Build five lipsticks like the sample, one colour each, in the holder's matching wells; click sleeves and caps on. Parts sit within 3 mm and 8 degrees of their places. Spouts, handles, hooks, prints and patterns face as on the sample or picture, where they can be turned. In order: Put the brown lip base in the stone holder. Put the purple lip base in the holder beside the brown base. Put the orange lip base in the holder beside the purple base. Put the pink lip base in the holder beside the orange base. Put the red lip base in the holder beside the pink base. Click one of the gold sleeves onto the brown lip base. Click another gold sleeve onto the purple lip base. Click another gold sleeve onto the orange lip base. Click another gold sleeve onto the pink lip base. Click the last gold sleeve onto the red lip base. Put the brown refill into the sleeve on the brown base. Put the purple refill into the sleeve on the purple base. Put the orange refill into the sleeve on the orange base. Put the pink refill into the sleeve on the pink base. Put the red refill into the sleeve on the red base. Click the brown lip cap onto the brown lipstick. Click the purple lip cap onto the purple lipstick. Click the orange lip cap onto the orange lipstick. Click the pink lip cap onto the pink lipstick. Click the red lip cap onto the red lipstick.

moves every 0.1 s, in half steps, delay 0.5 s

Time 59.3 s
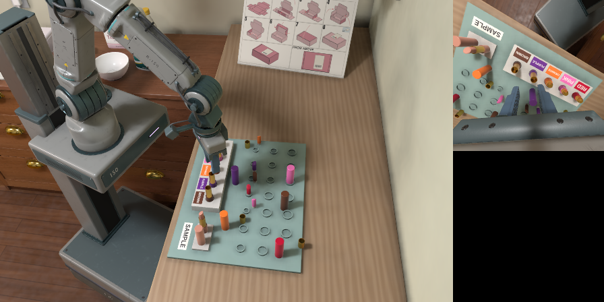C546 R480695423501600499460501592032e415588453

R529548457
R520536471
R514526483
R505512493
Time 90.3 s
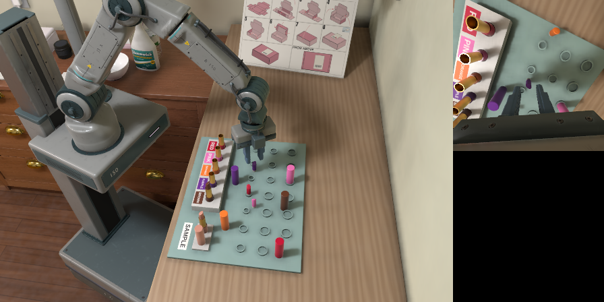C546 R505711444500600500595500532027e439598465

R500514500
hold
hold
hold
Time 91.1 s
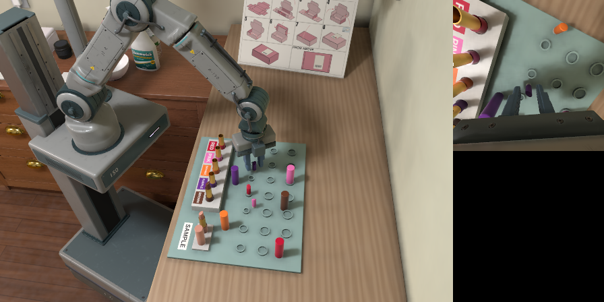C546 R505718444500600500595500532027e443601464

R500488500
R500468500
R494442497500506500500
R481420490500516500500
R464416481500528500500
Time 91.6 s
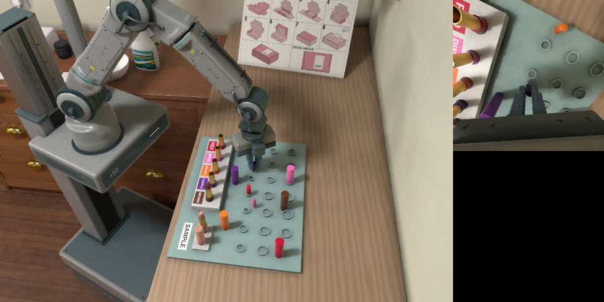C546 R505718444500600500595500532010e443601464

R443428472500542500500
R424452462500550500500
R414474456498552501500
R415492458498548501500
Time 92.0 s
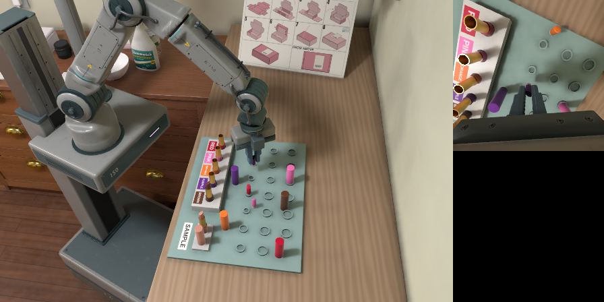C546 R504707443500600500596500527010e437596466

R424502462500542500500
R442510470501534502500
R464516481501524502500
R484516493498514501500
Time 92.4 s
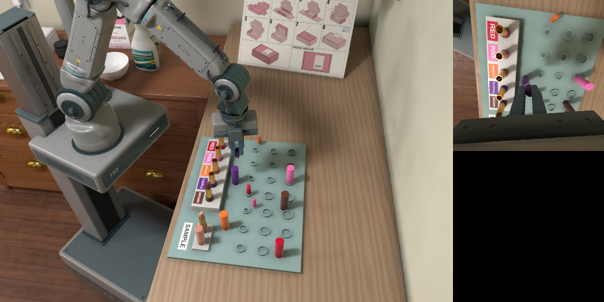C546 R489696435501600500600499493010e423588467

R495510498
hold
hold
hold
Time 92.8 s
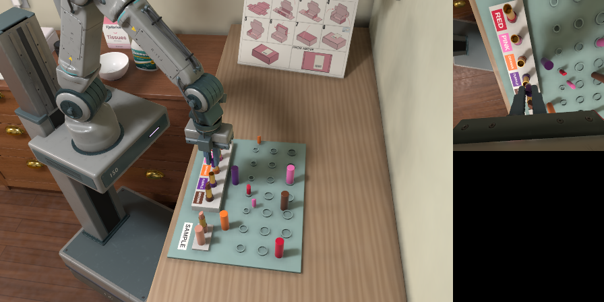C546 R476698428500600500595500468010e418586467

R500508500502500499500
R500518500
R500526500
R500526500
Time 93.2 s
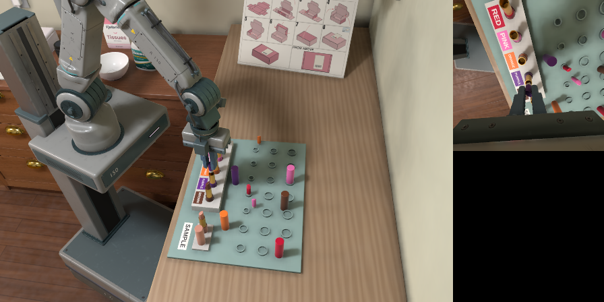C546 R476699428500600499594500466010e418586467

R500520500
R498514501
hold
R500502500
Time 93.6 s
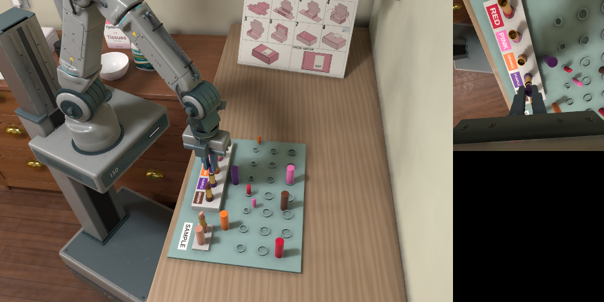C546 R476702428500600500594500466010e420587466

hold
hold
R499500498500500500517
hold
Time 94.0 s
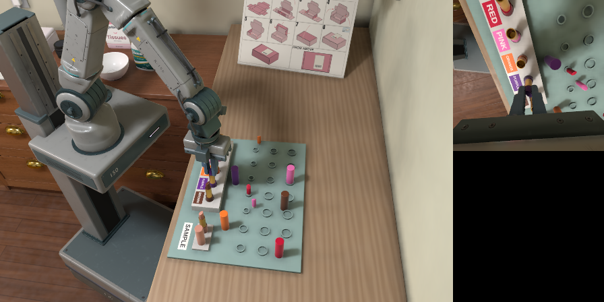C546 R476705428500600500594500466010e422588465

hold
hold
R500490500
R500470500
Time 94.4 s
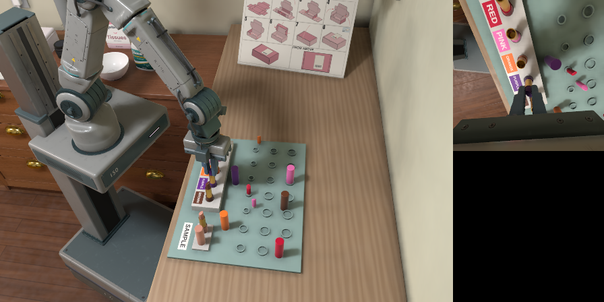C546 R476706428500600500594500466027e422588465

R509448509
R521434525
R538448545
R553480562
R560512572501502502500
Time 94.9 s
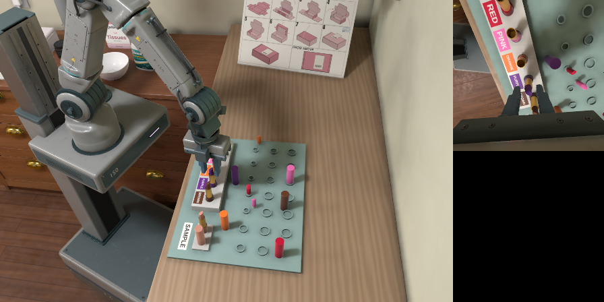C546 R476703428500600500594499466027e420587466

R560528572
R557534571
R559536570
R559538570
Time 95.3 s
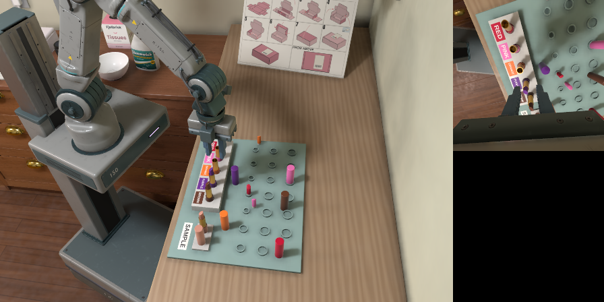C546 R483693437501600500594499466027e417586470

R559538570
R555536566500502500500
R547534556
R535530542
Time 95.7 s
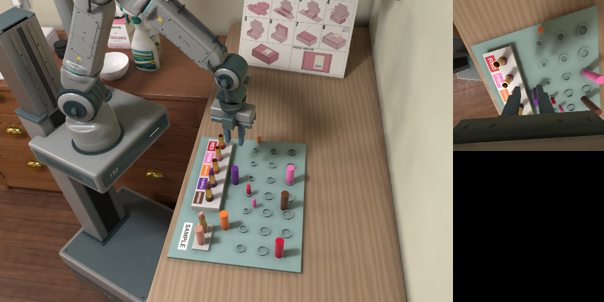C546 R495700452499600500594501465027e428590474

R523524529
R513514516
R506506506
hold
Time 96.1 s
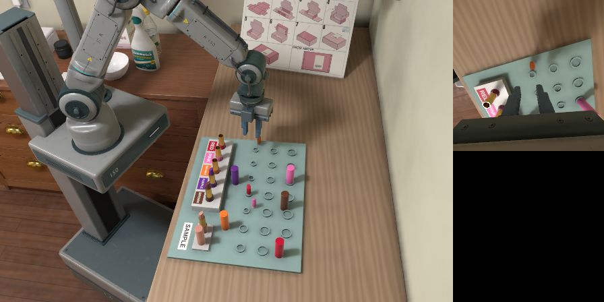C546 R507708467499600500593501464027e438596479

hold
hold
hold
R499512498
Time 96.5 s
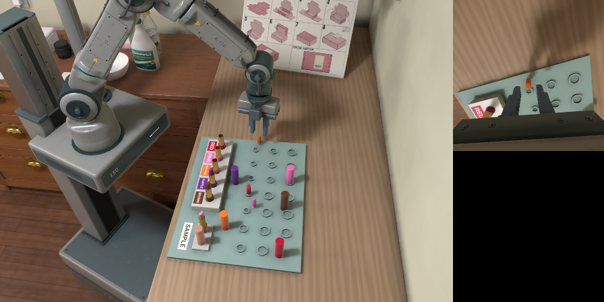C546 R510711471499600500593501464027e442599481

R497524499
R498530501502500499500
R500528500
R500520500
R500512500
R498506501
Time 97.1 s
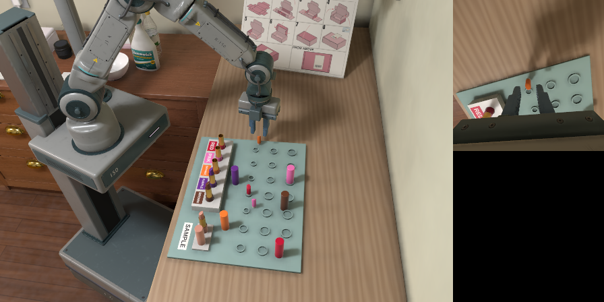C546 R510713471499600500593501464027e443600481

hold
hold
hold
R500498500500500500482
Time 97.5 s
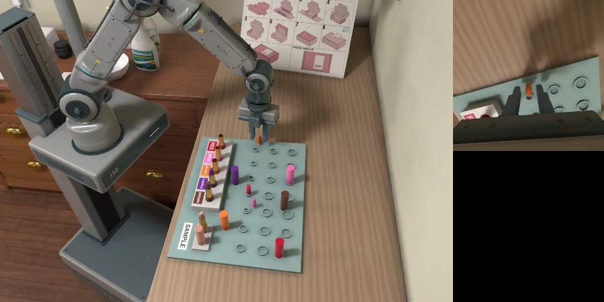C546 R510718471500600501593500464027e445601480

hold
hold
R500500500500500500497
R499490498
R495474496
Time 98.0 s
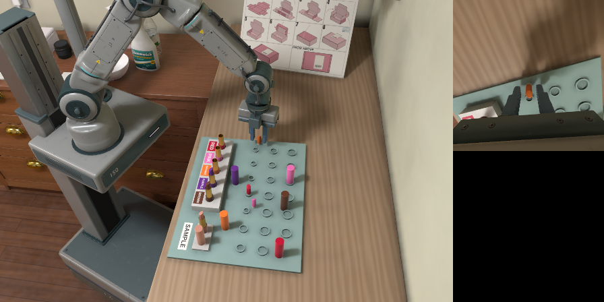C546 R510718471500600501593500464027e445601480

R481460483499492498500
R462452464499476498500
R448450451500458500500
R442454445501440502500
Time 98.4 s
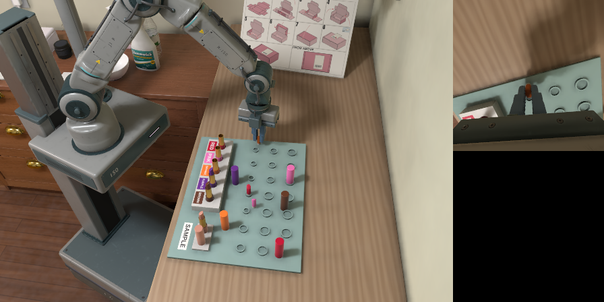C546 R510718471500600501593500464010e445601480

R440460444500428500500
R440462444500424500500
R437464443500422500500
R439468442498422501500
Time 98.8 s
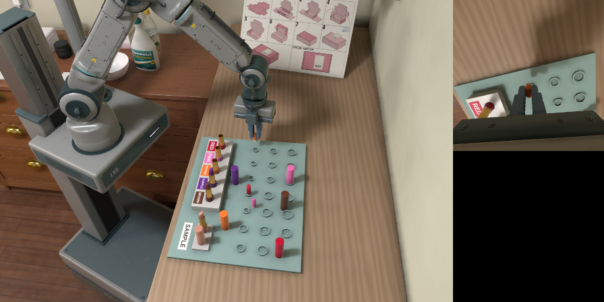C546 R505709466501600500597499475010e435594476

R441476446500428500500
R446486452500436500500
R459500463500450500500
R477514479500464500500
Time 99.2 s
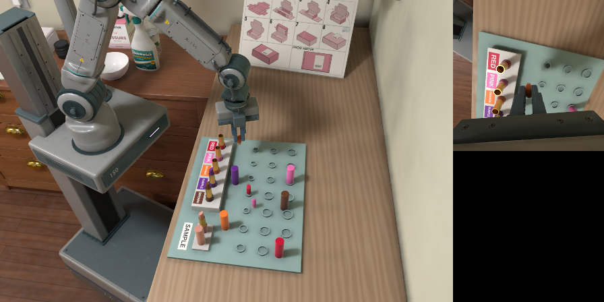C546 R492701454501600501596499527010e422588470

R491516491501480502500
R498508496498492501500
hold
hold
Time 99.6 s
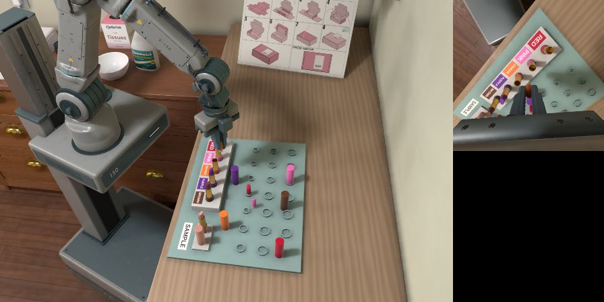C546 R480697442501600500571499570010e413585467

hold
R500510500501500502500
R500520500
R499526498
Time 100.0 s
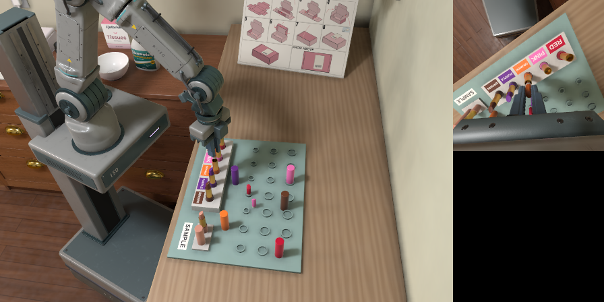C546 R478699440501600500561499579010e414585466

R499526498
R498520501
R500514500
R500508500
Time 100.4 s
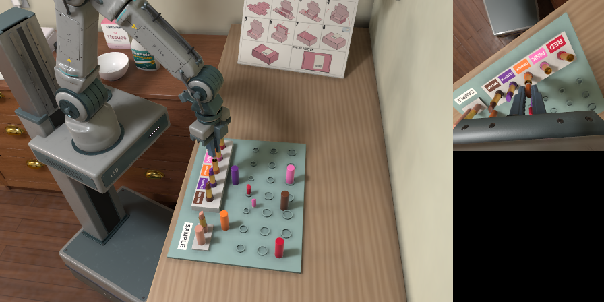C546 R478700441500600500561500579010e415586465

hold
hold
R500502500500500500518
hold
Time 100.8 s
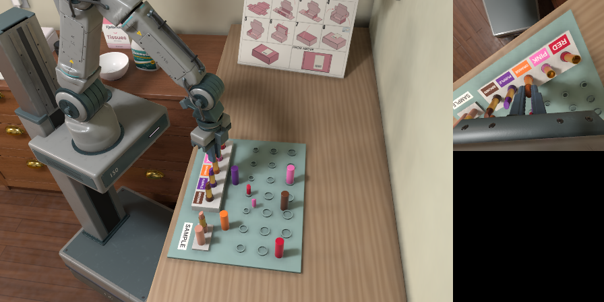C546 R478705440500600500561500579010e418587464

hold
hold
R500488500
R500470500
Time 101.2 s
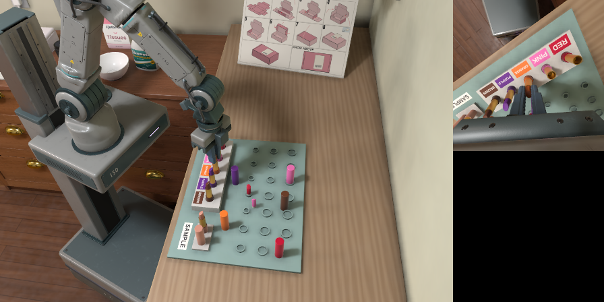C546 R478705440500600500561500579010e418587464

R506448494
R515430482
R531444465
R546480447
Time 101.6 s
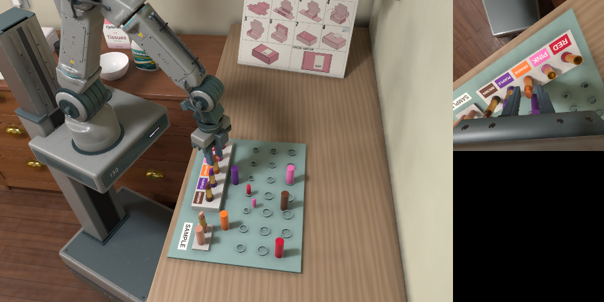C546 R478706440500600500561500579028e418587464

R557516437
R556538435500498500500
R553548439
R551552440499498498500
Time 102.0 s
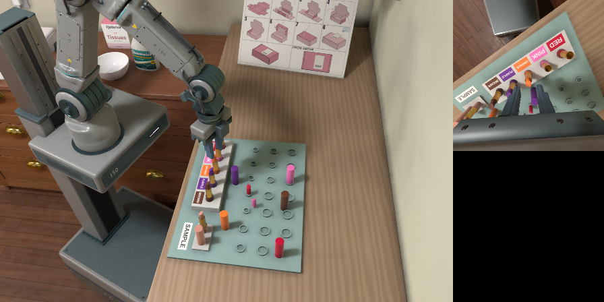C546 R480694438500600500561500579028e414585465

R549552443
R542546452
R533536464
R521526477
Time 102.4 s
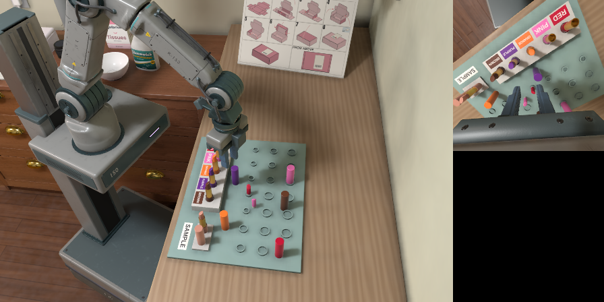C546 R492698425500600501560500580028e427593456

R511516487
R503508496
hold
hold
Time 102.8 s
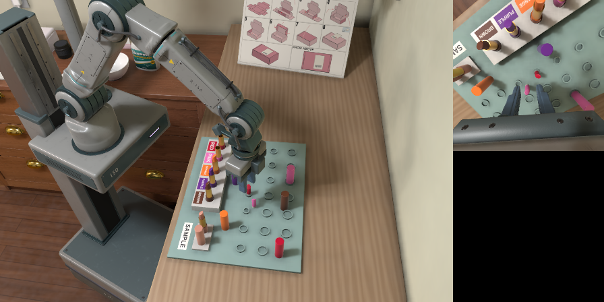C546 R502708414500600500560500580028e438602448

hold
R500512500
R500524500
R500530500
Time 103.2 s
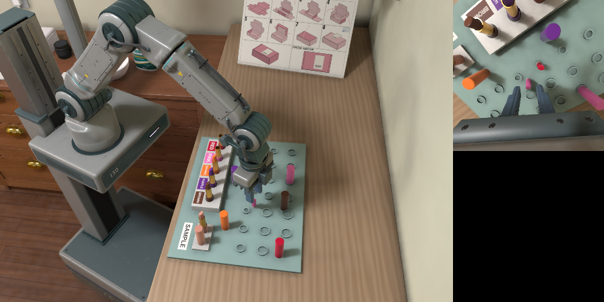C546 R504711412500600500560500580028e439604447

R500528500
R500520500
R500514500
hold
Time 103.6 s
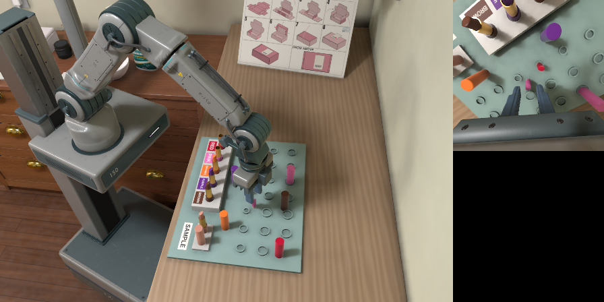C546 R504714412500600500560500580028e440605447

hold
hold
R500500500500500500481
hold
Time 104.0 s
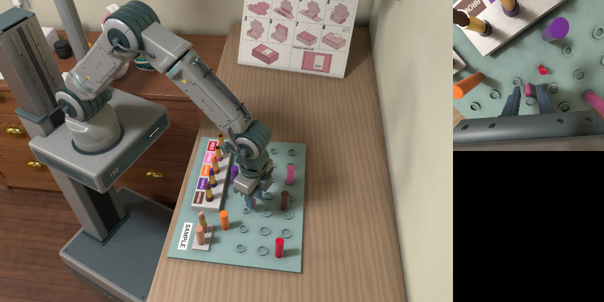C546 R504718412500600500560500580028e442607446

hold
hold
R500490500
R500472500
R495450507499492498500
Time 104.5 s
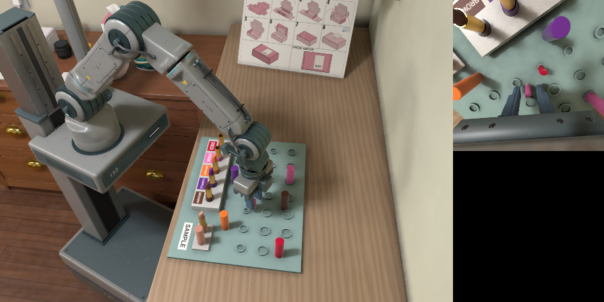C546 R504718412500600500560500580010e442607446

R490434519500478500500
R480430534500462500500
R472438549500448500500
R465454560500438500500
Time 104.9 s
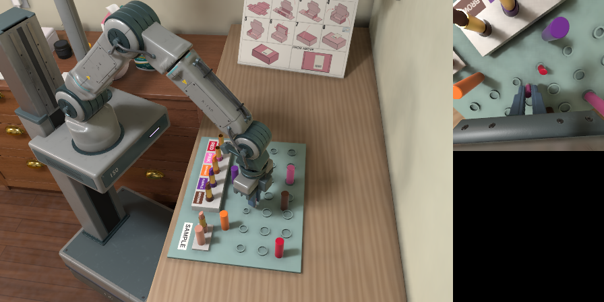C546 R504716412500600500560500580010e441606446

R460468568500434500500
R457480572500434500500
R457486576500434500500
R457490576501434502500
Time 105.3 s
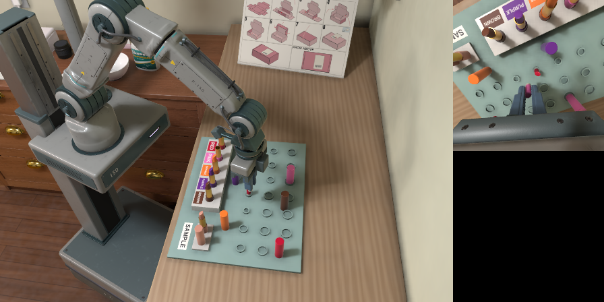C546 R500702419501600500537500593010e432597451

R457494576501434502500
R459498571500438500500
R463502561500446500500
R473508547500458500500
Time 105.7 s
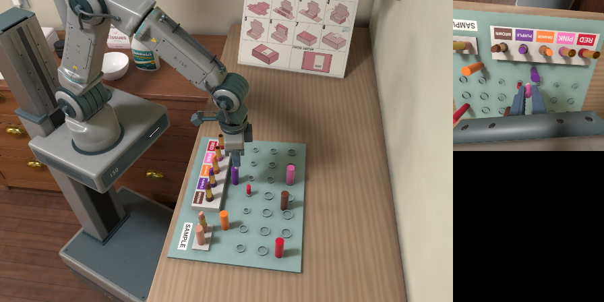C546 R491697434501600500489500599010e421589457

R484514529501470502500
R493514516501482502500
hold
hold
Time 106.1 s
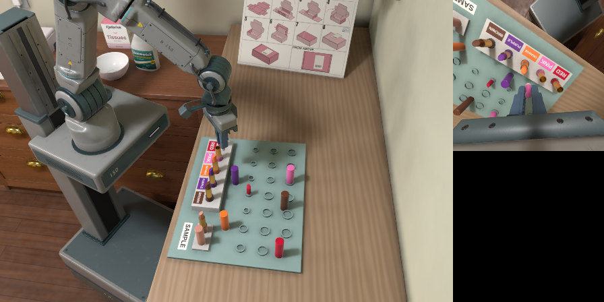C546 R482696449501600500446501584010e413585463

hold
R499508498
R499518498
R500524500
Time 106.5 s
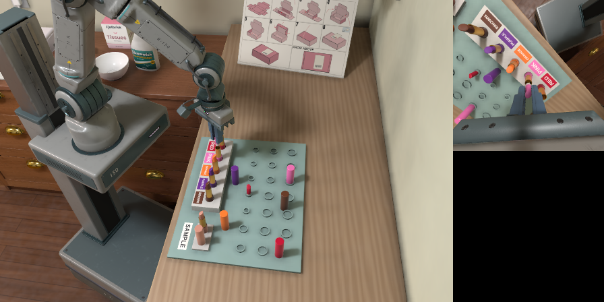C546 R480699453500600500434500575010e412585464

R500526500
R500522500
R500514500
R500506500
hold
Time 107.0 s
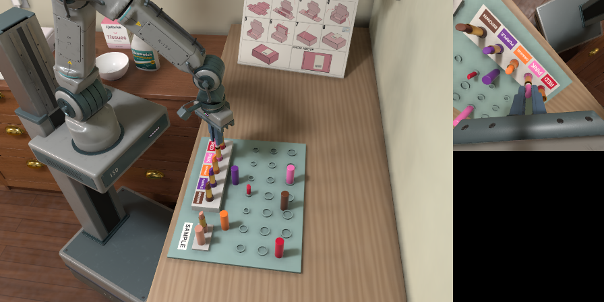C546 R480701453500600500434500575010e414585463

hold
R499500498500500500518
hold
hold
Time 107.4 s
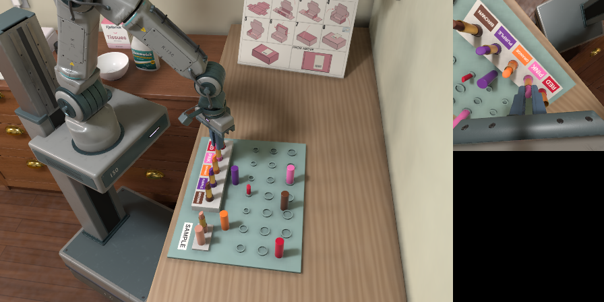C546 R480705453500600500434500575010e416586462

hold
R500496500
R500478500
R502456499
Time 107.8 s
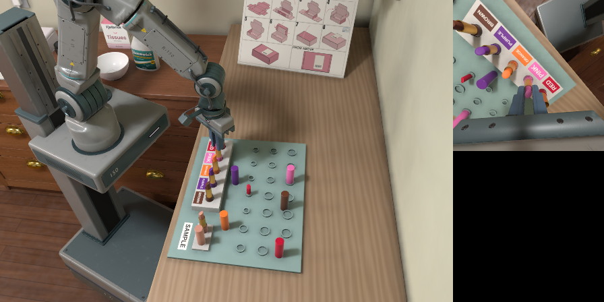C546 R480706453500600500434500575028e416586462

R503430494
R511418483500498500500
R529446457
R546488434500498500500
R554524420501496502500
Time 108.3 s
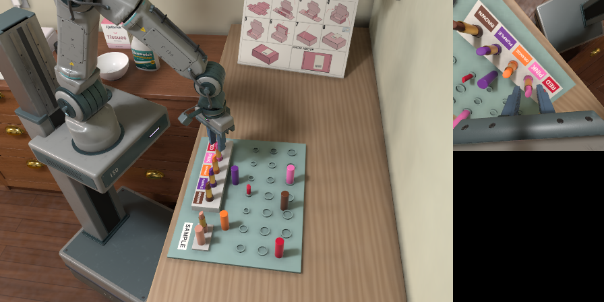C546 R480702453500600500434500575028e413585463

R552540421
R548550426500498500500
R546556431499498498500
R537560443
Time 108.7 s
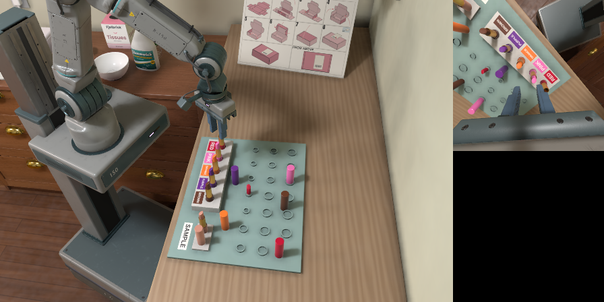C546 R484689446501600500433500575028e412585462

R527558458499498498500
R516546475
R506534490500498500500
R502518499
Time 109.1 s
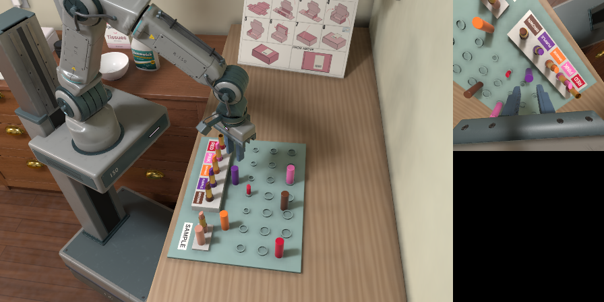C546 R495698430500600501432499573028e426594450

hold
hold
hold
R500512500
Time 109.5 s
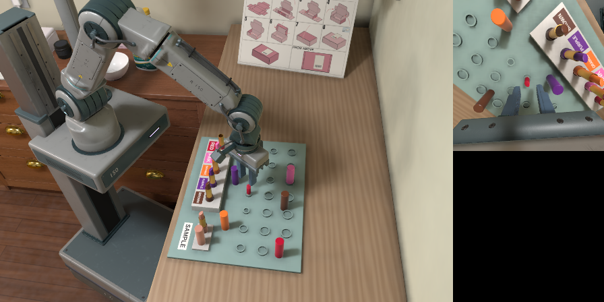C546 R500709422500600501431500572028e432600444

R500524500497500499500
R500530500
R501528502500500500500
R501522502
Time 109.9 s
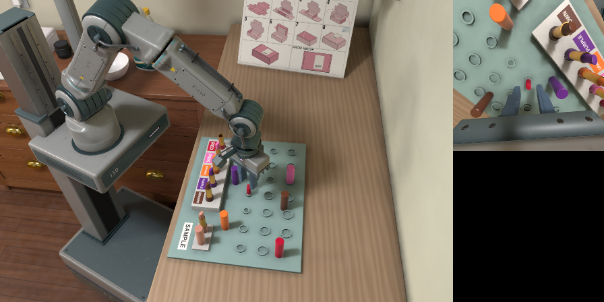C546 R500711422500600501431500572028e433601444

R500514500
hold
hold
hold
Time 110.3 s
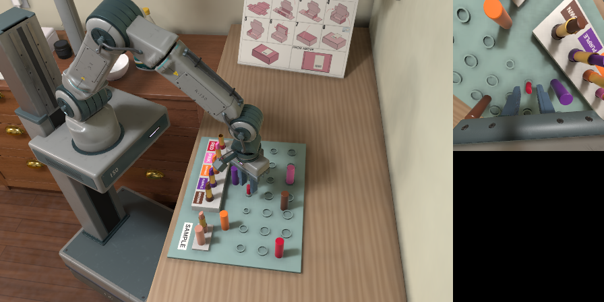C546 R500716422500600500431500572028e435603443

R500500500500500500481
hold
hold
hold
R500490500
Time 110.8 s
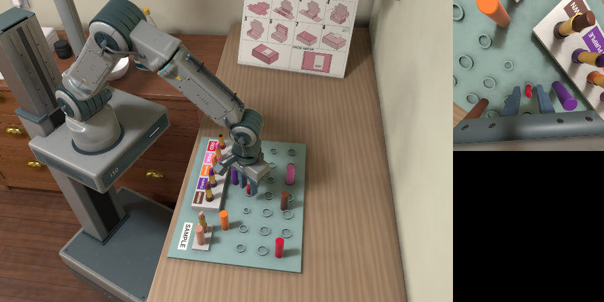C546 R500718422500600500431500572028e436603442

R498474501
R497454504500508500500
R496436509500522500500
R493428520500540500500
R486430533500556500500
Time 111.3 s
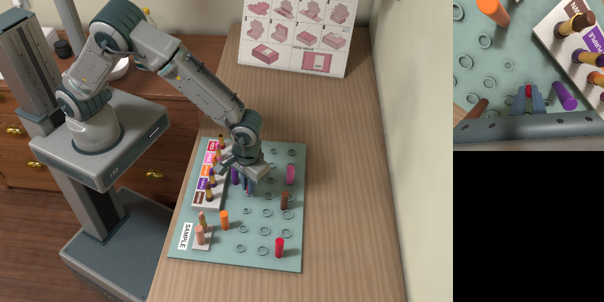C546 R500718422500600500431500572010e436603443

R479440546500566500500
R476452556500570500500
R471466564500572500500
R470478569500572500500
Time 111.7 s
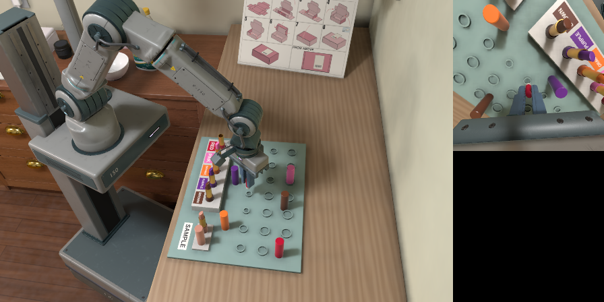C546 R500707424500600500439500579010e430597448

R469488572500570500500
R470494574501570502500
R469500572501570502500
R469504572500570500500
